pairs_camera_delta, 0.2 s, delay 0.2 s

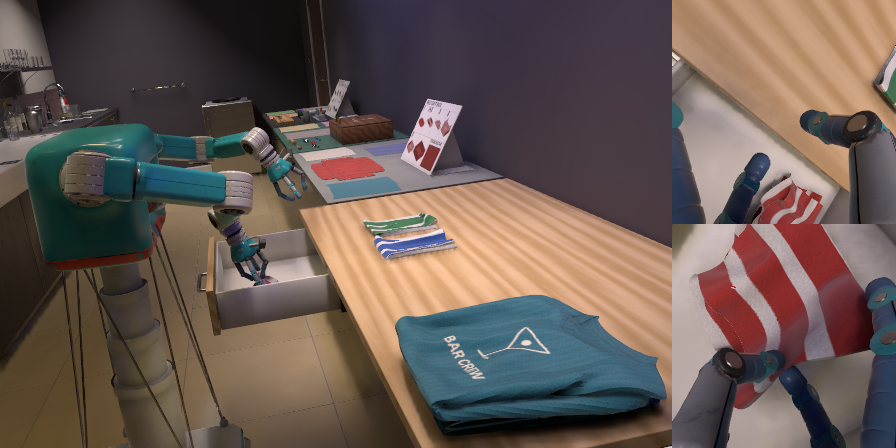R -225 156 1770, 43 84 33, -88 46 -4, 0, tips 0 -8 121, 75 0 122, 0 5 119, -75 0 122. L -122 -101 1951, 61 73 31, 77 -64 -3, 36, tips 0 25 123, 96 0 109, 0 -24 123, -95 0 110. Base. Camera 1357, -11 -95 -29

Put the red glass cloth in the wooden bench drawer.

R: position x=-14 y=+18 z=+2 rotation rx=-0.3 ry=-0.2 rz=+0.7 thumb thumb_x=+0 thumb_y=+25 thumb_z=-21 index index_x=+0 index_y=+0 index_z=+0 middle middle_x=+0 middle_y=-29 middle_z=-27 ring ring_x=+0 ring_y=+0 ring_z=+0 | L: position x=+0 y=+0 z=+0 index index_x=+0 index_y=+0 index_z=+0 middle middle_x=+0 middle_y=+0 middle_z=+0 ring ring_x=-2 ring_y=+0 ring_z=-2
